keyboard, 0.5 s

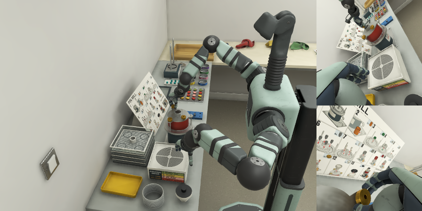R 46 904 1364, 1 100 1, -48 0 87, 26, tips 13 19 105, 20 58 106, 6 58 106, -9 34 55. L 78 824 849, 0 100 0, 31 0 -95, 81, tips 13 11 103, 18 -89 104, 3 -90 105, -11 -90 102. Base. Camera 1118, -3 55 84, 100 5 0

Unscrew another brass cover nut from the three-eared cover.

R> q2 x20 thumb 1 11 -3 index -1 -7 -1 middle -1 -8 -2
